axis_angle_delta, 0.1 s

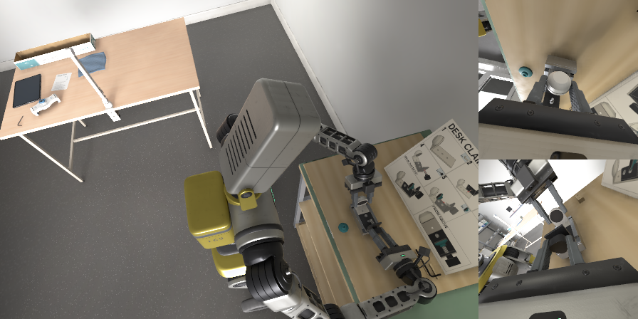R 450 -118 74, -15 96 -23, 91 5 -41, 30. L 446 -2 77, 2 -42 -91, 100 5 0, 44. Base. Camera 42 -331 1106, 0 52 -86, 97 -20 -11

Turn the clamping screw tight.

right position: 0.2 0.0 0.0; rotation: -0.06 1.00 0.00 19.9; gripper: 4.4
left position: 0.0 0.0 0.0; rotation: 0.10 -0.31 -0.94 0.5; gripper: 3.3
base: 0.0 0.0 0.0
